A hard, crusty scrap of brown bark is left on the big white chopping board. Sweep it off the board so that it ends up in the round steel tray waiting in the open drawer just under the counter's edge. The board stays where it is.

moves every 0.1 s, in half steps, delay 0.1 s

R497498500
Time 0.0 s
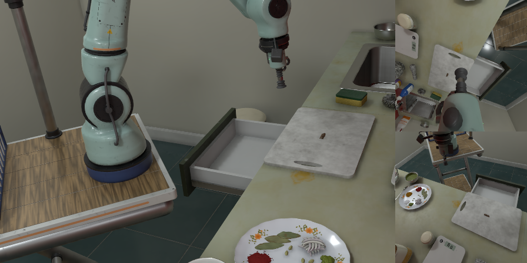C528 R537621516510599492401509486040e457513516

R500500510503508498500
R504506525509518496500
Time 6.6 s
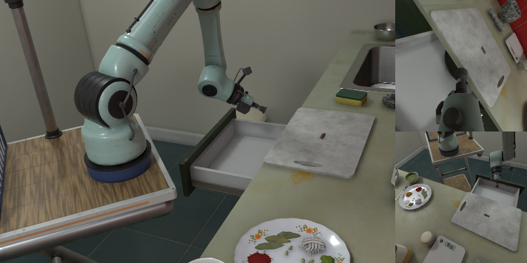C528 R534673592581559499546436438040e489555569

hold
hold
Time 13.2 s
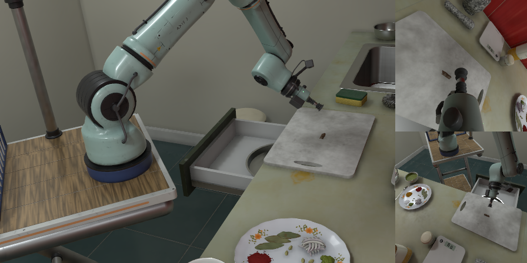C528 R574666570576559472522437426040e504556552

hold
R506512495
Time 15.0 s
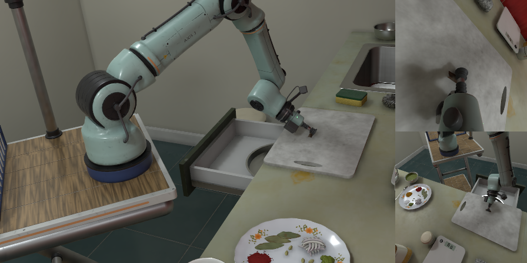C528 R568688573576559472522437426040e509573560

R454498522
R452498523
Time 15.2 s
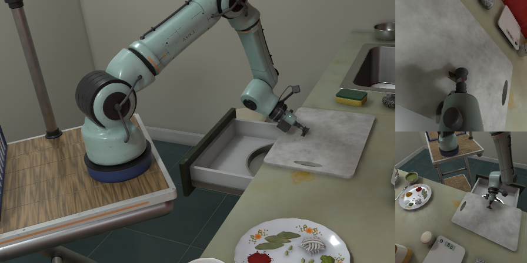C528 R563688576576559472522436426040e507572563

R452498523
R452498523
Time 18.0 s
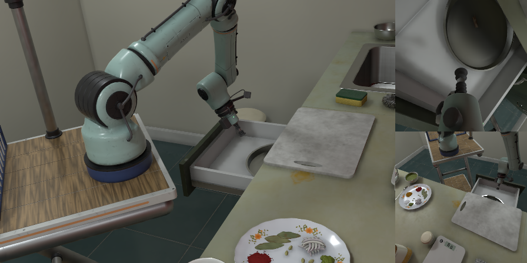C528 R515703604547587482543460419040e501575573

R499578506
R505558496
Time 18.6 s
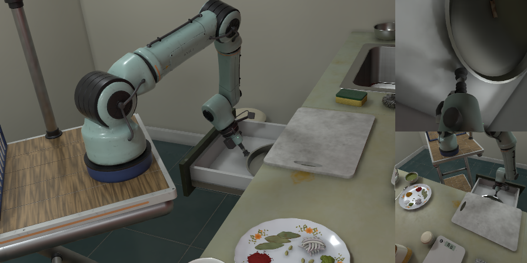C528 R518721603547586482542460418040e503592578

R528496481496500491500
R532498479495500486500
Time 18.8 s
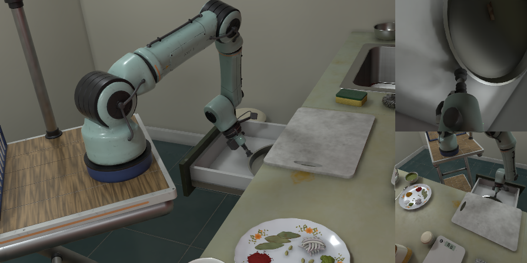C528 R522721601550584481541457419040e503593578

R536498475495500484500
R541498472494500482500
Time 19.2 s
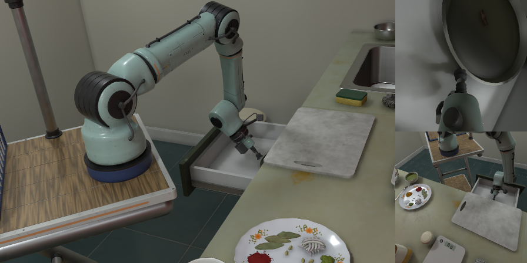C528 R530721596560577478535450421040e502594579

R544498472493500480500
R542498473494500482500
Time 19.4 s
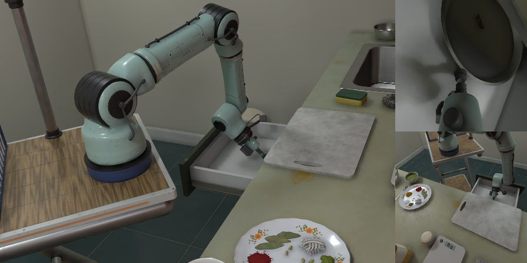C528 R535721593565572476531445422040e501595580

R536498475494500485500
R526496481495500486500
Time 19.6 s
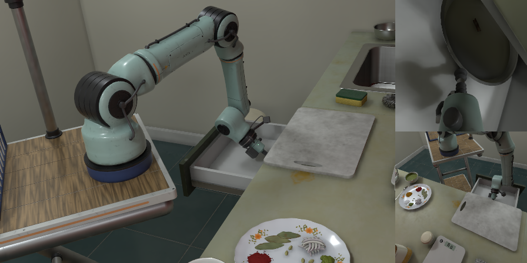C528 R540721590570567474528441424040e501597581

R502486496
R480472507
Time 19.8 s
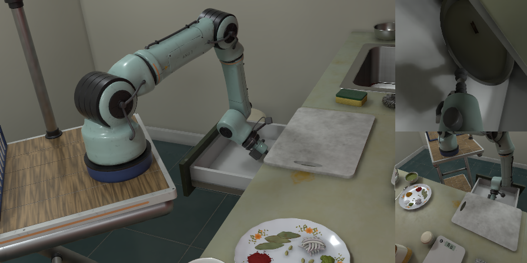C528 R542720589573563473525439425040e501599582

R465450516499500498500
R460430520
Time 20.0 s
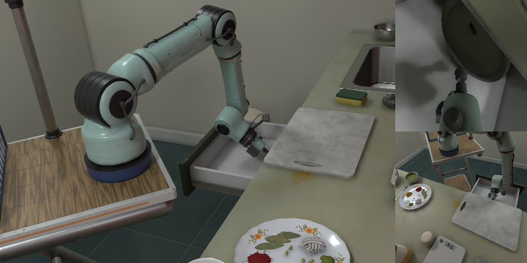C528 R539716590573563473525439425040e500596582

R468414514499500498500
R480404507498500497500
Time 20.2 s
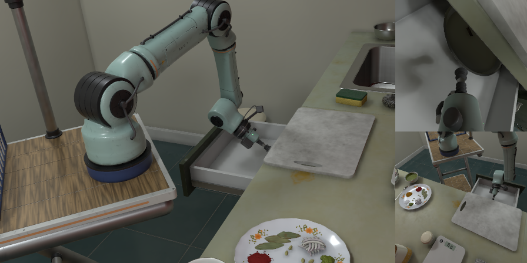C528 R534705592573562473524438425040e496585583

R486400505499500496500
R486398505e481416472
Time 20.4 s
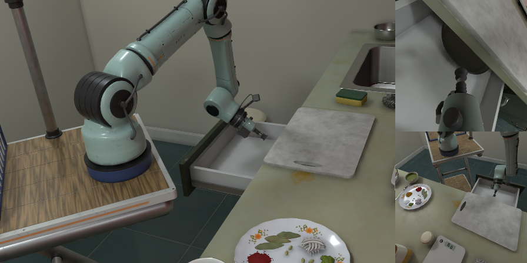C528 R533697593574561472524438426040e494580582

R488398504498500497500e480418467
R490400503498500497500
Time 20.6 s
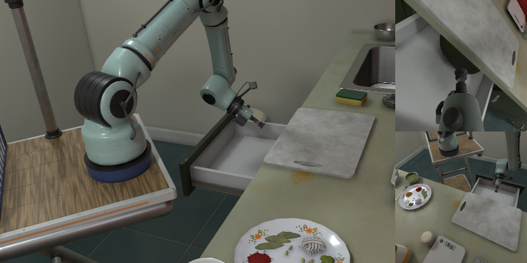C528 R532686594575560473523437426040e492571579

R490406503
R490414503499502498500
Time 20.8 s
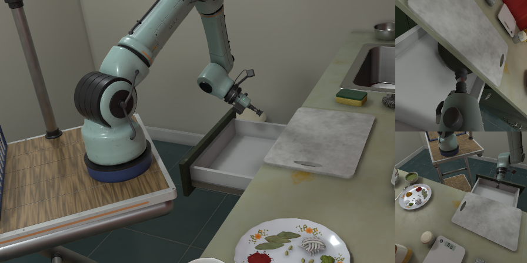C528 R531675594575560472523437426040e489562575

R492436503
R494458502
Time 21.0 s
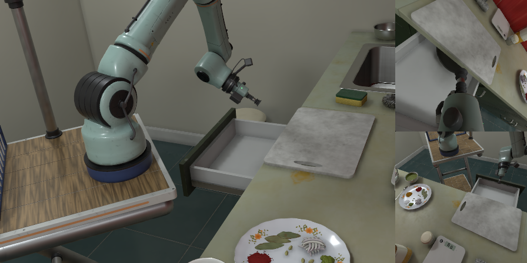C528 R530665595576559472522436426040e486552570

R496478501
R497492500
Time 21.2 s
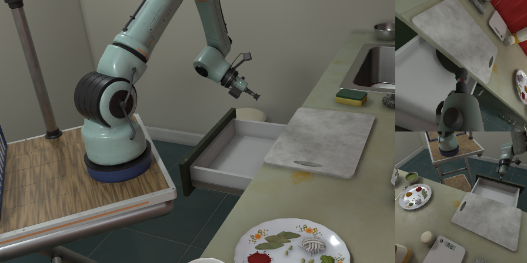C528 R529663595575559471522436426040e485551569

hold
hold
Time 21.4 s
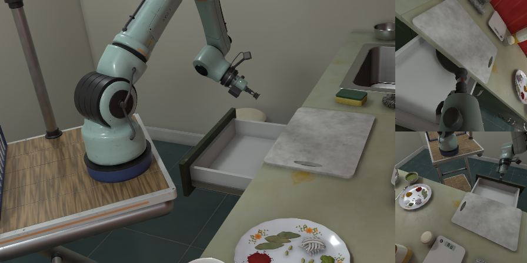C528 R529662595575559471522436426040e485550569

R499498498
hold
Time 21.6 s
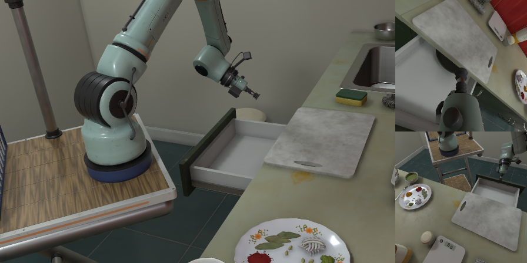C528 R529663595575559471522436426040e485550569

hold
hold
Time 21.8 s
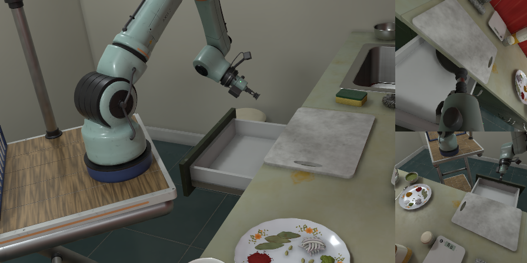C528 R529663595576559471522436426040e485550569

hold
hold
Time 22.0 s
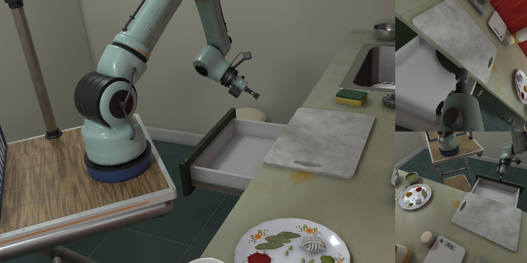C528 R529663595576559471522436426040e485550569

hold
hold
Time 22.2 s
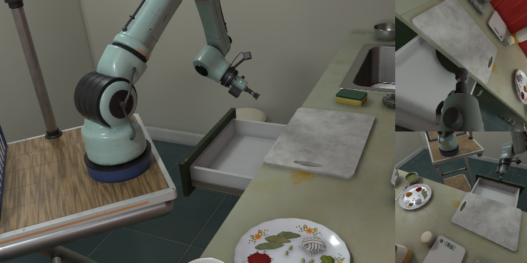C528 R529663595576559471522436426040e485550569

hold
hold
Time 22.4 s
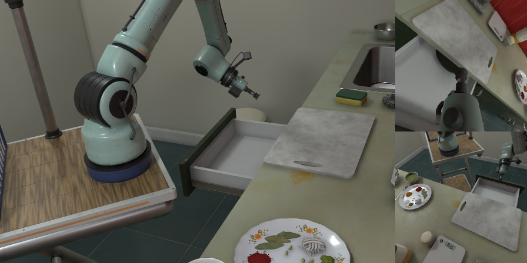C528 R529663595576559471522436426040e485550569

hold
hold
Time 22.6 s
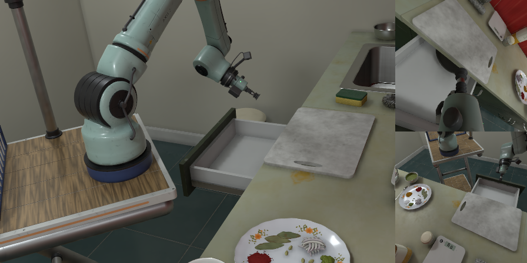C528 R529663595576559471522436426040e485550569

done
